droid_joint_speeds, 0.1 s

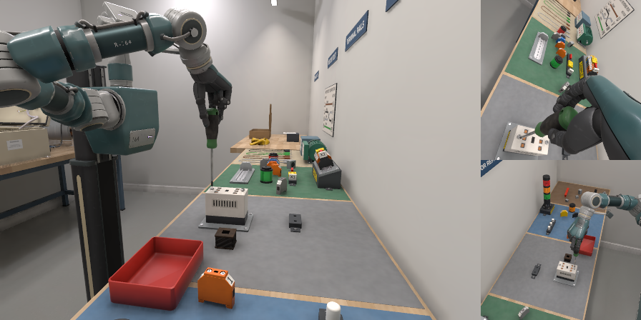R joints 113 65 -89 110 130 -73 -36, 431 -135 271, 2 7 -100, 10 99 7, 24, tips 14 25 124, 23 63 124, 6 66 125, -10 43 56, -22 42 51. Torso joints 595. Base. Camera 713 -770 302, -30 94 -19, 95 30 0

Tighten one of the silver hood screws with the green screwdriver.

[-0.17, -0.17, 0.13, -0.26, 0.26, -0.40, -0.69, 0.90, 0.000, 0.000, 0.000, 0.000, 0.000, 0.000, 0.000, 0.000, 0.000, 0.000, 0.000, 0.000, 0.000, 0.000, 0.000, 0.000, 0.000, 0.000, 0.00]
